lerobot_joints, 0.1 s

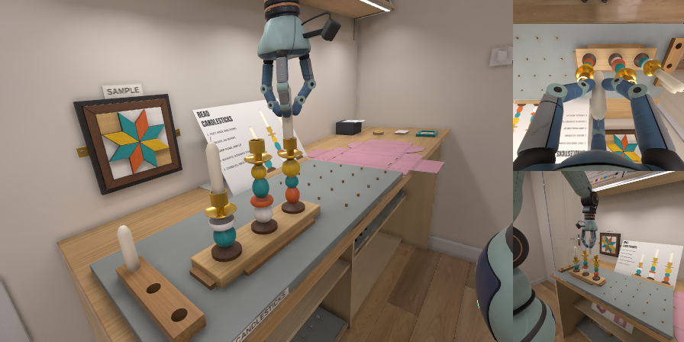R joints -4 4 116 0 54 -56, 382 32 1068, -1 1 -100, 50 87 0, 14, tips 0 -14 146, 13 7 146, -14 9 146. Torso joints 287. Base. Camera 87 421 1109, 68 -67 -31, -72 -69 -9
{"j1.pos": -4.5, "j2.pos": 3.6, "j3.pos": 115.6, "j4.pos": 0.0, "j5.pos": 54.2, "j6.pos": -55.7, "grip.pos": 10, "thumb_x.pos": 0.0, "thumb_y.pos": -14.3, "thumb_z.pos": 145.8, "index_x.pos": 12.5, "index_y.pos": 7.0, "index_z.pos": 145.7, "middle_x.pos": -14.3, "middle_y.pos": 8.5, "middle_z.pos": 145.8, "t1.pos": 286.6, "forward.pos": 0.0, "left.pos": 0.0, "turn_left.pos": 0.0}

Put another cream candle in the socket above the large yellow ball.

{"j1.pos": -0.8, "j2.pos": 5.5, "j3.pos": 112.1, "j4.pos": -0.1, "j5.pos": 55.6, "j6.pos": -59.3, "grip.pos": 0, "thumb_x.pos": 0.0, "thumb_y.pos": -3.6, "thumb_z.pos": 140.7, "index_x.pos": -1.5, "index_y.pos": -0.9, "index_z.pos": 137.9, "middle_x.pos": -0.1, "middle_y.pos": 0.1, "middle_z.pos": 137.6, "t1.pos": 286.6, "forward.pos": 0.0, "left.pos": -0.1, "turn_left.pos": 0.0}
